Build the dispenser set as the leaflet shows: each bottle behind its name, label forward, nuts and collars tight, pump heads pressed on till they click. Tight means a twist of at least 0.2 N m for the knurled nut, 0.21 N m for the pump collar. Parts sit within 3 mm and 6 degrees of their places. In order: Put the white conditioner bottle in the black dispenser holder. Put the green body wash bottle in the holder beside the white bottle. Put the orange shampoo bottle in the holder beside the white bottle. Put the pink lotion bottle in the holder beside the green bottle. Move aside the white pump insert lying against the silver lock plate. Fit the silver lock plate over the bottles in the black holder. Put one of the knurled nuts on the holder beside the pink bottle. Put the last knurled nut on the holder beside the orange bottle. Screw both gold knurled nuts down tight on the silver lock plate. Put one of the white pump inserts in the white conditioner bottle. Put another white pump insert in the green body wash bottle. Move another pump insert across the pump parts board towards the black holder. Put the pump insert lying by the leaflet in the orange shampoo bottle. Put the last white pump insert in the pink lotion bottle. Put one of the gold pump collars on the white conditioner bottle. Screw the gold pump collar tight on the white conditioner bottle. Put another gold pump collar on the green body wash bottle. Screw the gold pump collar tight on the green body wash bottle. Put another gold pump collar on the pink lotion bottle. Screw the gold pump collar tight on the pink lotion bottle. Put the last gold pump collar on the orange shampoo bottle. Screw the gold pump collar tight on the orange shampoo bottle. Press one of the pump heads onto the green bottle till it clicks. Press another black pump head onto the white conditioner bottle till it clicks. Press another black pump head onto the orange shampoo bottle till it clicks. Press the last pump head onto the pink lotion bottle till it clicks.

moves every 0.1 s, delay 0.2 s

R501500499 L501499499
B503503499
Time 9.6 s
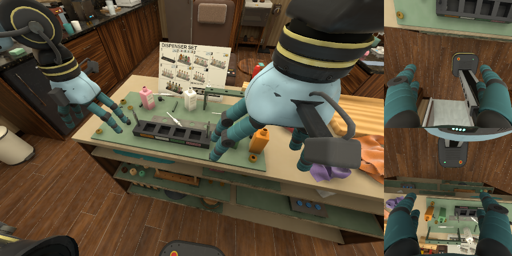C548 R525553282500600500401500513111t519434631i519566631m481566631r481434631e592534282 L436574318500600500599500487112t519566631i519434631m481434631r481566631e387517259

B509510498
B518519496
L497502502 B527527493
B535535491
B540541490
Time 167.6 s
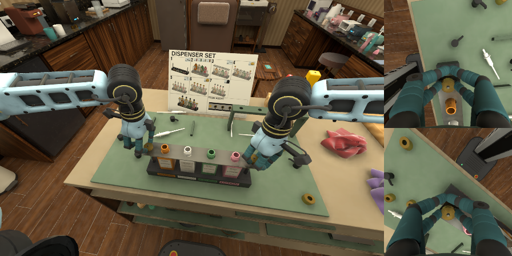C548 R549602304505600492413500450000t519492627i519504625m481518631r481482631e605525265 L459602321492600504544500590000t519508626i519497625m481482630r481518631e393542289

L509500502501566500500e499503500
L508499500500557500500
L507499498500546500500
L504499498500529500500
hold
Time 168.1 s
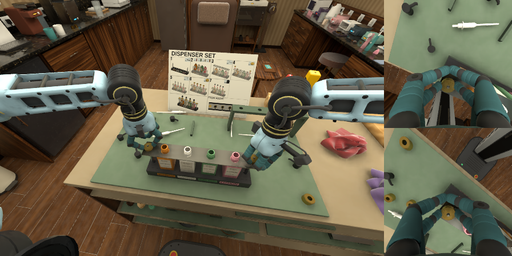C548 R548603304505600492413500450000t519492627i519504625m481518631r481482631e605525265 L462603323498600509598501518000t519508626i519497625m481482630r481518631e393543289

L500499497500505499500
hold
hold
hold
L500499496499499500500m500523489
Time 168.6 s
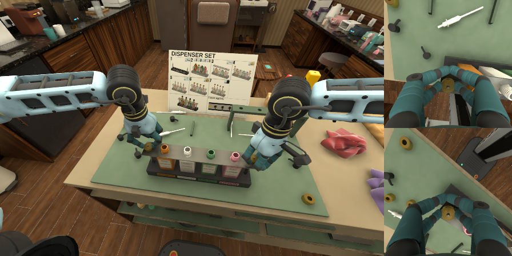C548 R548603304505600492413500450000t519492627i519504625m481518631r481482631e605525265 L463603323500600509600500499000t519508626i519497625m481482630r481518631e392544288

L499499495499496500500t500501500i500501500m500517493r500482492
L497499495499486500500t500510503i500488504m500503498r500496498
L495499495499473500500t500517504i500478506m500492500r500507500
L494499494500456500500t500516504i500478506m500490501r500509501
L492499495500444500500t500510502i500485503m500489501r500509500e501496500
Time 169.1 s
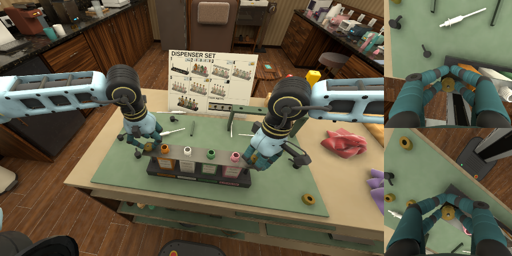C548 R549603304505600492413500450000t519492627i519504625m481518631r481482631e605525265 L462603323499600508599500513014t519518629i519487628m481481630r481521631e392544288

L492500494500436500500m500495501r500505500e501495500
L492500493500434500500r500502500e503495501
L494500491500433500500e502496501
L495500490500433500500r500499500
L497500489500433500500
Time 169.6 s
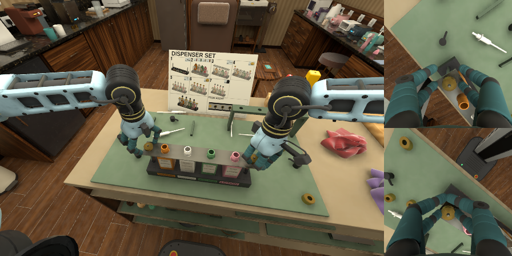C548 R549603304505600492413500450000t519492627i519504625m481518631r481482631e605525265 L459602321493600505552500586039t519527631i519473631m481472631r481528631e392542288

L499499489500433500500
L502499490500433500500e502496501
L503499490499433500500e502496501
L505499491499433500500e501495500
L506500491500434500500
